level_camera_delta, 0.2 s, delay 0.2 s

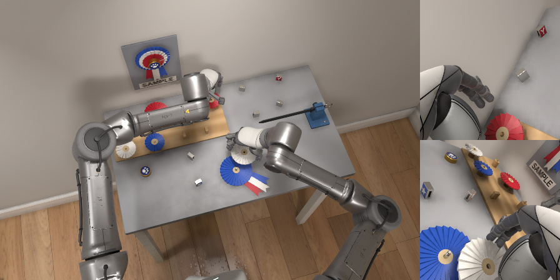R 106 1273 544, -1 100 0, -87 -1 50, 83, tips 11 2 134, 26 101 136, 7 101 135, -11 46 62. L -2 1247 753, 0 100 0, -34 0 -94, 83, tips 10 -1 134, 26 -100 136, 7 -100 135, -11 -44 71. Base. Camera 1328, -1 91 42, 100 1 0

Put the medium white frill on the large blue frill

R494502490500500500485t499508501i499498501m500495500r500500500 L500511501500500500501t500500500i500500500m500500500r500500499 B500500500
